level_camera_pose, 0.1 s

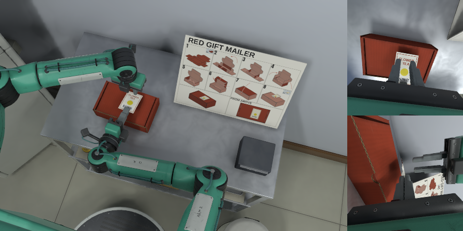R -166 1151 440, 34 21 91, 7 -98 20, 0. L -146 1129 514, 0 100 0, 94 0 -34, 20. Base. Camera 1263, 1 94 35, 100 -1 0
R459788360534521591507402520000 L463782379500600500594500466020 B500500500

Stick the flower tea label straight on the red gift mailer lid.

R457790360534521592508402520000 L464782378
